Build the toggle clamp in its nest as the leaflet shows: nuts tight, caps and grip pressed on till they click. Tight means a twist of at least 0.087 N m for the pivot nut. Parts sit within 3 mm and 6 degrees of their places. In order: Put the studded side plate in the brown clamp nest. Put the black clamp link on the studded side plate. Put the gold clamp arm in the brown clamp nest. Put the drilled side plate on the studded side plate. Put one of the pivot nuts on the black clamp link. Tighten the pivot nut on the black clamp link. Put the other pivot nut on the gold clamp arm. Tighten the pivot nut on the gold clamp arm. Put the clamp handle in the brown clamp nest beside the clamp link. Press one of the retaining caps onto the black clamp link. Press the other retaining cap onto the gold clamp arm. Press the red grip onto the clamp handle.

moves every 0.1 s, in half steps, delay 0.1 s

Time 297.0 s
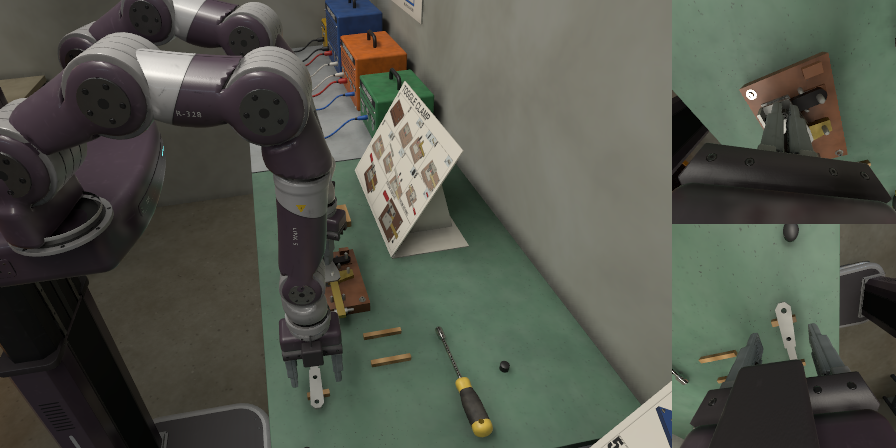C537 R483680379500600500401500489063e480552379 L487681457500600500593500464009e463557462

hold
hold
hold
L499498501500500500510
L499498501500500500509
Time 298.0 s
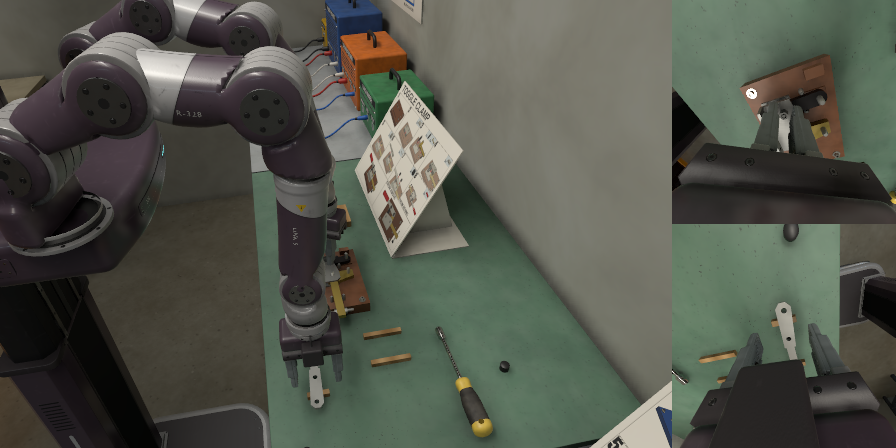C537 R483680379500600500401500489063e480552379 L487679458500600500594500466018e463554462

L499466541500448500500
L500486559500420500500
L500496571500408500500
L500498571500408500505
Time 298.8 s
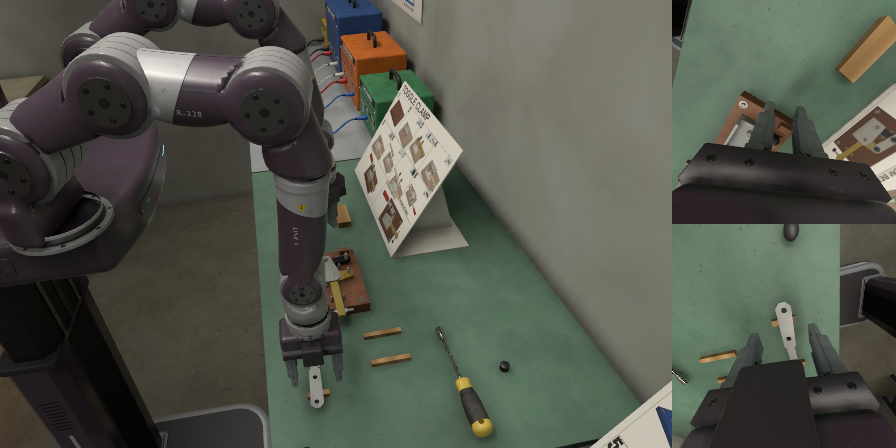C537 R482680379500600500401500489063e480552379 L488673484500600499566501575026e463550482

L500500571501406499500
L500498571501408499500
L500498571501408501500
L500498571501406501505
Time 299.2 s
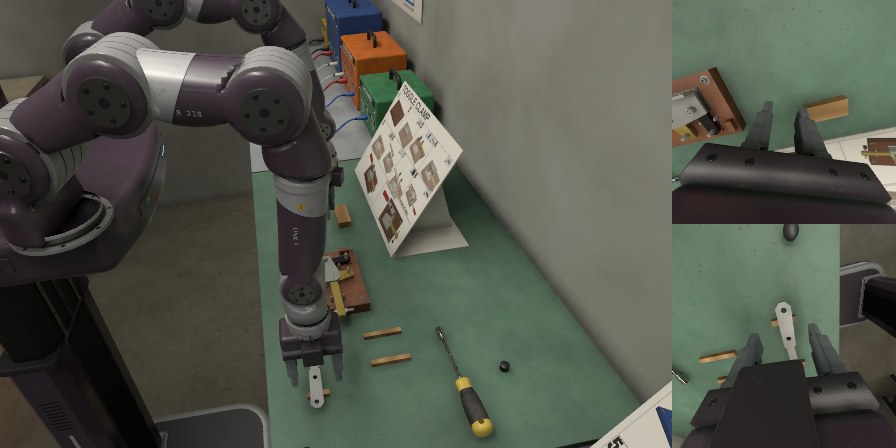C537 R483680379500600500401500489063e480552379 L488673497500600500512500599031e461551493

L501498572500406500500
L500498571500406500500
L500498571501406499500
L501498569503408500505
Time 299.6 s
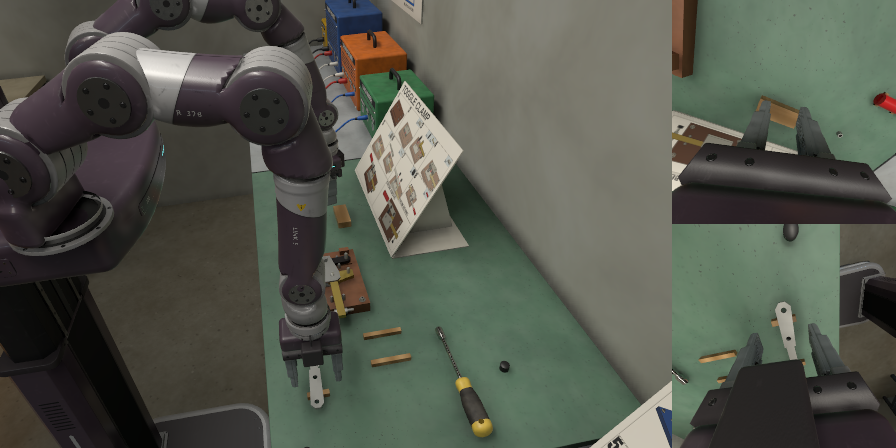C537 R482679379500600500401500489063e480552379 L488673512500600499446501584036e459553503

L500498571500406500500
L500498571500406500503
L500498571500406500500
L501498569503408500500
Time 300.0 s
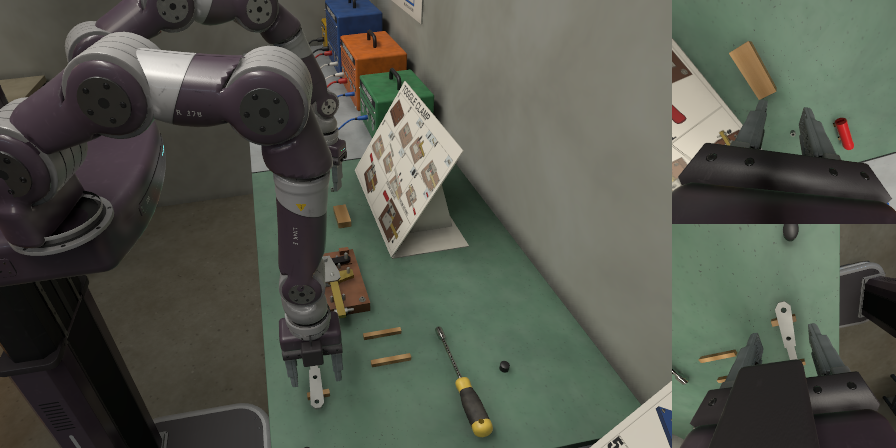C537 R482679379500600500401500489063e480552379 L489673527500600499405500530044e456556512

L500500568503408500500
L501502566501410499504
L501510561500420500500
L500522545500438500500
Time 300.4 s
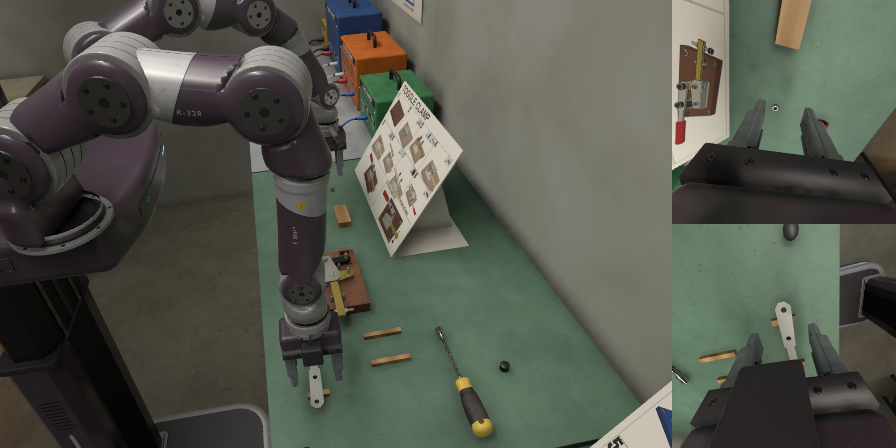C537 R482679379500600500401500489063e480552379 L489674542500600499407500464048e453562519

L499534524503466500500
L499536507
L500522497501500499500
hold
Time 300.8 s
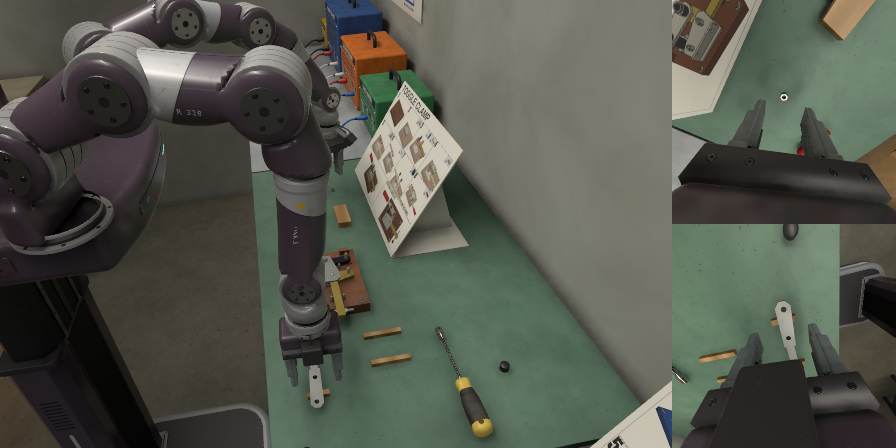C537 R482679380500600500401500489063e480552379 L489681547500600500417499445048e453570520

hold
hold
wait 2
L497498497
hold
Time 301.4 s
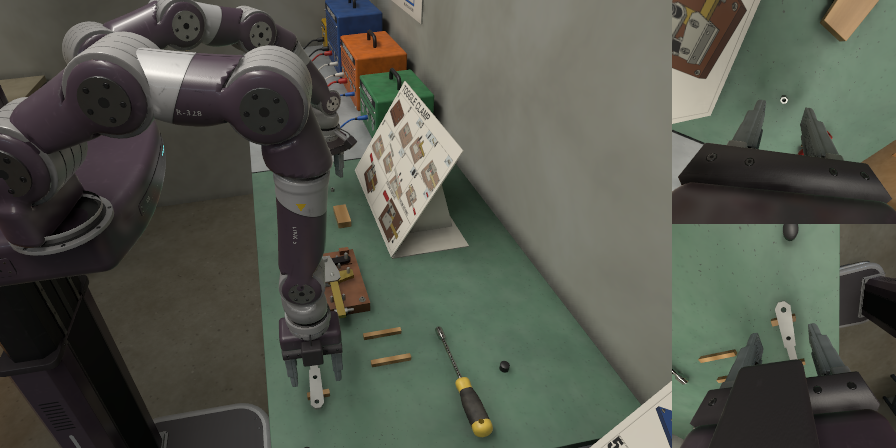C537 R482679379500600500401500489063e480552379 L490681546500600500416500445048e453570520

hold
L499506496500516500490
L500516494500530500480
L503520494500538500500
L501520496500536500500
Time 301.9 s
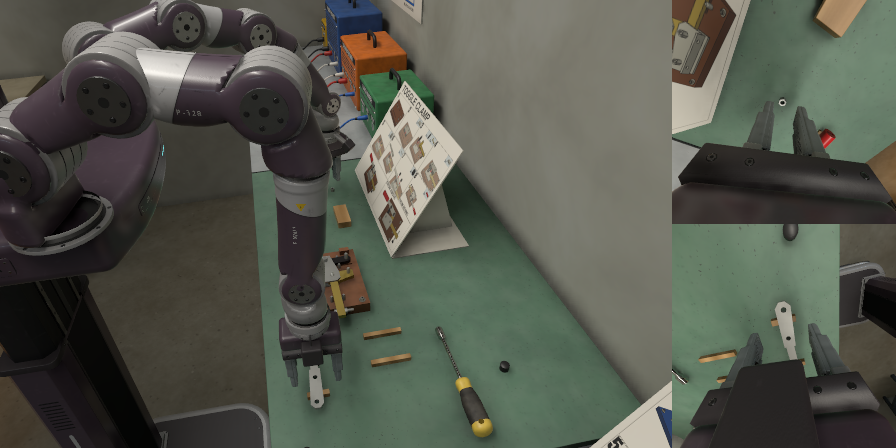C537 R482679379500600500401500489063e480552379 L490684546500600500409500458028e453573520

L500520497500522500500
L497522497
L499518499
L500512500
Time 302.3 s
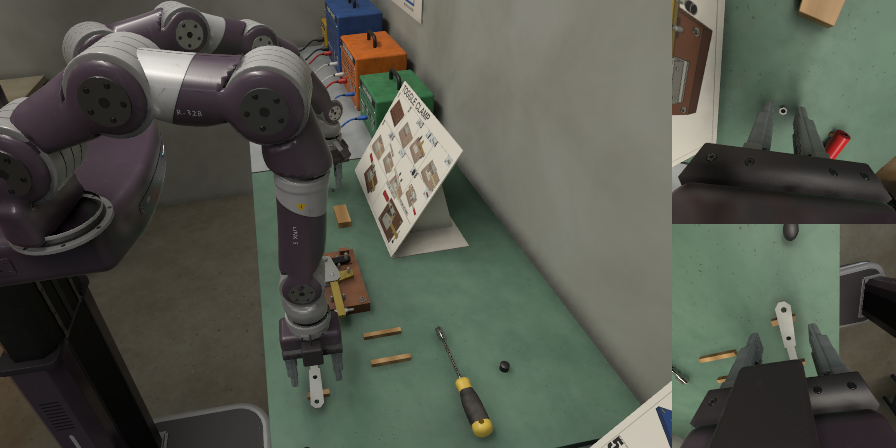C537 R482679379500600500401500489063e480552379 L490689545500600500404499470028e453579519

L499508499
L499506499
hold
L497502500
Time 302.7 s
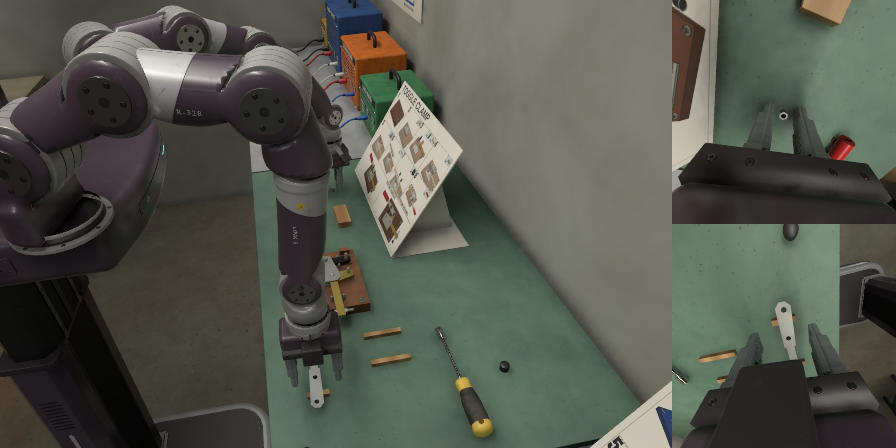C537 R482679379500600500401500489063e480552379 L490691545500600500405500470028e452581519

L497500500501500499472
hold
L499500499500500500500
hold
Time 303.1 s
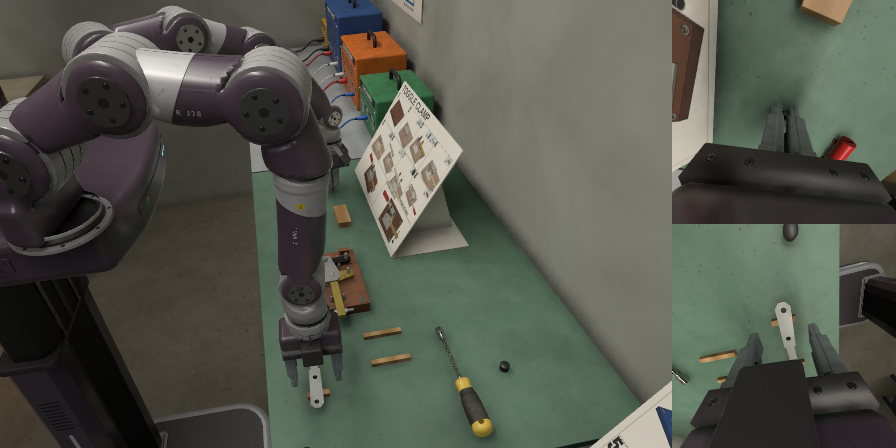C537 R482679379500600500401500489063e480552379 L490691546500600500404500470009e452581519

hold
hold
L497468497
L497436494
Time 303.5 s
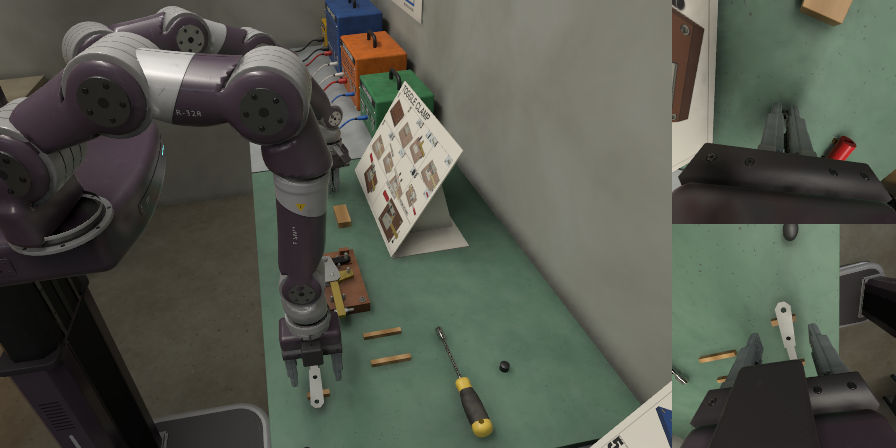C537 R482680379500600500401500489063e480552379 L490689545500600500404500470009e453578519

L497414477
L496418453
L497444424
L500474398
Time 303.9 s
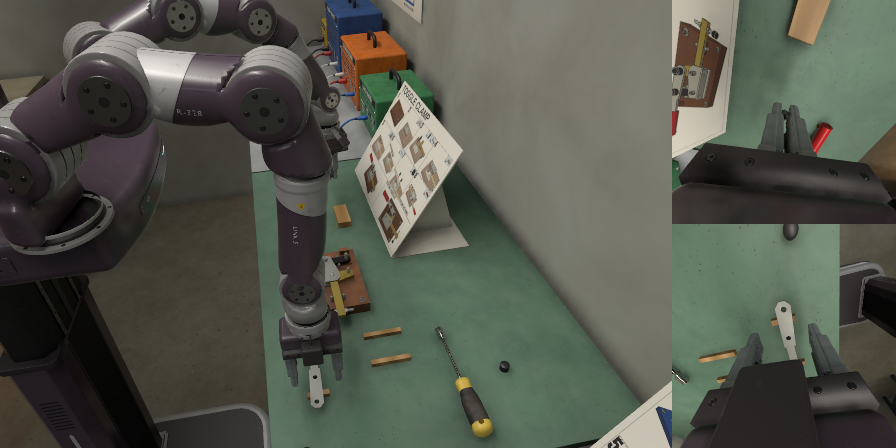C537 R482679379500600500401500489063e480552379 L490674537501600501405501470009e455560515

L499494388
L499496388
L499498388
L499498388499498501500
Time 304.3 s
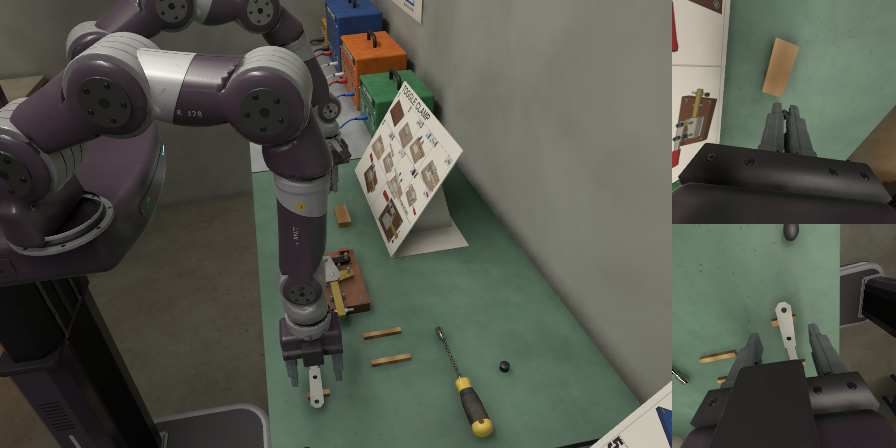C537 R483680379500600500401500489063e480552379 L490674511500600501405500470009e459554502

L497498387499490501500
L499496388499478499500
L499498388499472499500
L499498388499472499500
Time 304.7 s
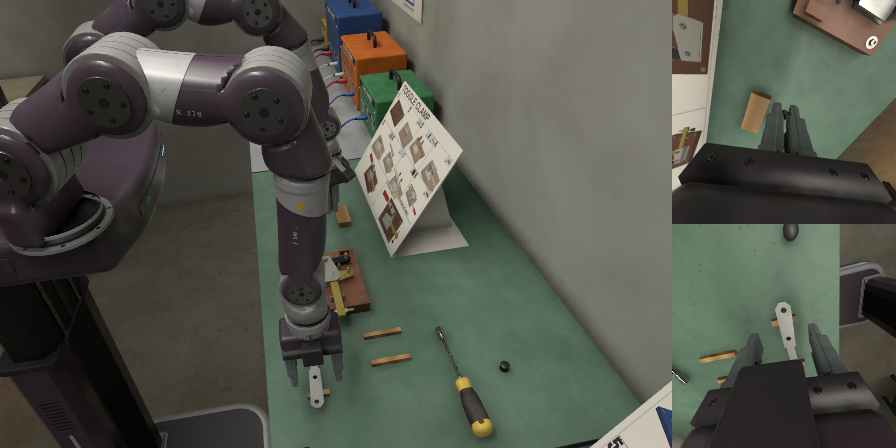C537 R482680379500600500401500489063e480552379 L490673488500600501410500456009e462551486

L499498388497472500500
L499498388497470500500
L499498388499470501500
L499498391500472500500
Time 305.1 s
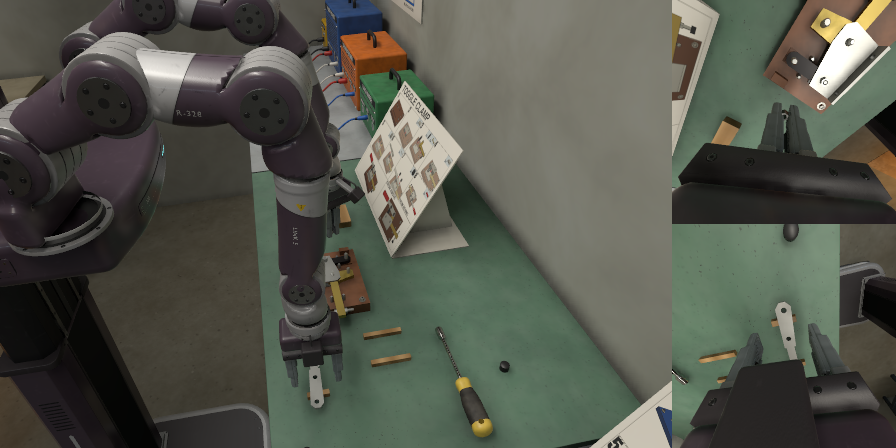C537 R483680379500600500401500489063e480552379 L490673467500600501420500440009e463551469

L499502400499478499500
L499506414499484499500
L499508434
L499508448
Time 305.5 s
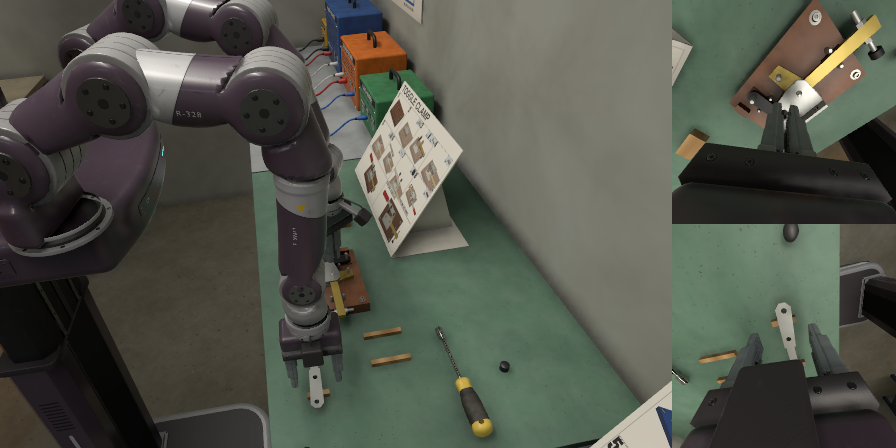C537 R483680379500600500401500489063e480552379 L490675449500600501428501431009e462553456

L499506470
hold
hold
hold
